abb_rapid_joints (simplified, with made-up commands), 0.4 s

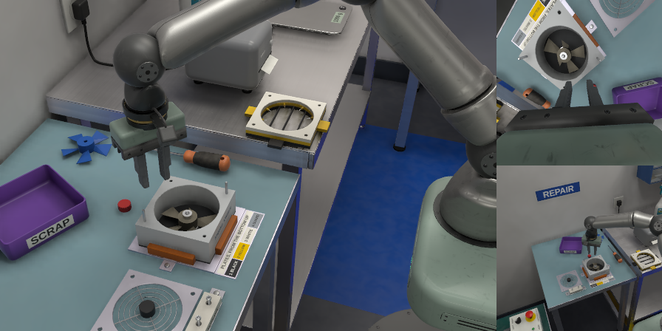R joints 9 43 50 80 -34 72 -98, 587 215 908, 1 0 -100, 62 79 0, 28. Torso joints 398. Base. Camera 191 894 1586, 24 -72 -65, -95 -32 0
MoveAbsJ [8.8,42.8,50.3,80.2,-33.6,72.1,-97.9], v10, fine, tool0;
g_MoveTo 28.0;
Set_torso [397.8];
Set_base [0.0,0.0,0.0];

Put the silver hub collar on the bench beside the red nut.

MoveAbsJ [9.4,35.9,48.2,92.9,-28.9,64.2,-79.3], v150, fine, tool0;
